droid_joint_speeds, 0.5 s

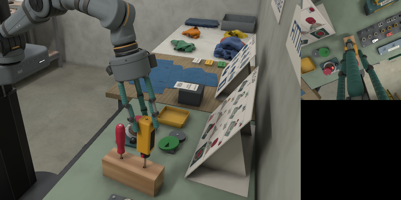R joints 35 -25 50 52 -21 70 -48, 751 -198 233, 30 -8 -95, 30 -94 18, 50. Torso joints 816. Base. Camera 959 -800 646, -27 84 -47, 95 33 3

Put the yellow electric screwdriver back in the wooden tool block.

[0.03, -0.04, 0.04, 0.07, 0.03, -0.13, 0.06, 0.39, 0.000, 0.000, 0.000, 0.000]
